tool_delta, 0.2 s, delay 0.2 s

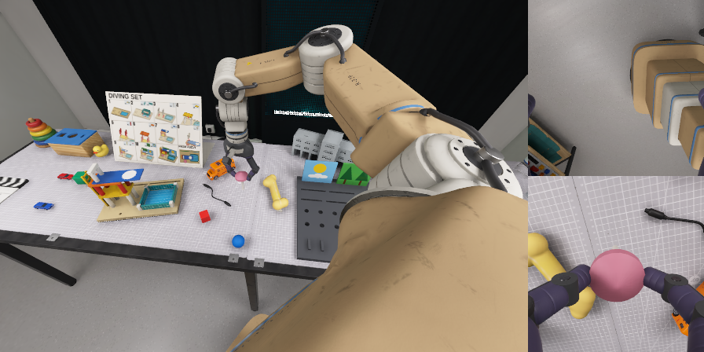R -73 472 473, 0 100 0, -94 0 35, 36, tips 0 -26 145, 0 27 146. L -523 241 -108, 0 100 0, 64 0 77, 126, tips 0 75 146, 0 -74 147. Base. Head -50 45. Camera 1375, 0 71 71, 100 0 0

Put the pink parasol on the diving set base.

R500499500500500500485t500525490i500462482 L499501499500500500500 B568552638 E501500
